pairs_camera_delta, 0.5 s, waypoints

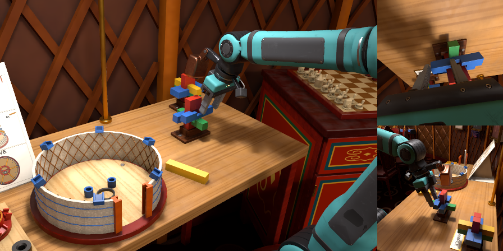R 64 -57 1181, -31 69 65, -70 30 -65, 47. Camera 611, 7 -88 -48

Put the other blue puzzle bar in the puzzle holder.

position x=-5 y=+2 z=+6 rotation rx=-0.3 ry=+3.3 rz=+1.7 grip=-10
